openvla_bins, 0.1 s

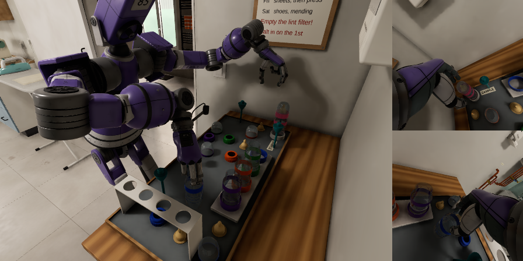R -8 132 625, 2 85 53, 22 51 -83, 38, tips 15 20 124, 24 74 126, 6 73 125, -10 40 61. L 320 -209 893, 2 85 53, -92 -19 34, 54, tips 15 -12 124, 24 -81 126, 6 -81 126, -10 -40 66. Base. Camera 1477, -2 -85 -53

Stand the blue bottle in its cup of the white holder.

130 112 136 129 123 124 62 128 128 128 128 128 128 128 128 128 128 129 126 128 128 128 128 128 128 143 128 128 128 128 128 128 128 128 128 128 128 128 128 128 128
